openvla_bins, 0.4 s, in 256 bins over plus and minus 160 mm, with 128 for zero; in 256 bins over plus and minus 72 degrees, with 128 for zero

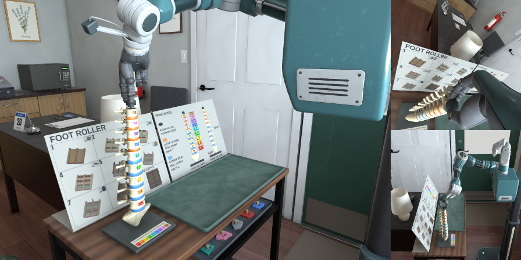R -175 -85 742, 0 97 25, -36 -24 90, 19, tips 14 28 124, 24 61 125, 6 64 125, -10 43 56, -22 41 51. Base. Camera 522, -1 -96 -27

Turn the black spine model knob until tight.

128 128 129 128 201 148 11 129 128 128 128 128 128 128 128 128 128 128 128 128 128 128 128 128 128
